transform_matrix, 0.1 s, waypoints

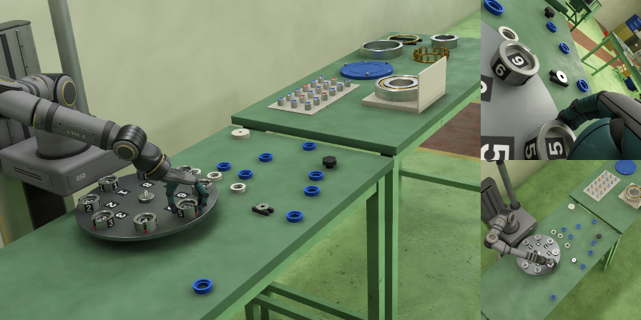R 506 8 67, 0 0 -100, 64 76 0, 47, tips 12 8 105, 21 67 105, 6 68 105. Base. Camera 1508 -927 783, -60 69 -41, 77 63 -9
matrix: -0.765 0.644 0.003 0.506 0.644 0.765 0.001 0.008 -0.002 0.002 -1.000 0.067; gripper: 0.047; thumb: 0.012 0.008 0.105; index: 0.021 0.067 0.105; middle: 0.006 0.068 0.105
base: 0.000 0.000 0.000

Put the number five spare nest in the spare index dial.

matrix: -0.760 0.650 0.002 0.511 0.650 0.760 0.003 0.003 0.000 0.004 -1.000 0.088; gripper: 0.051; thumb: 0.012 0.005 0.105; index: 0.021 0.069 0.105; middle: 0.006 0.070 0.105
base: 0.000 -0.001 0.000
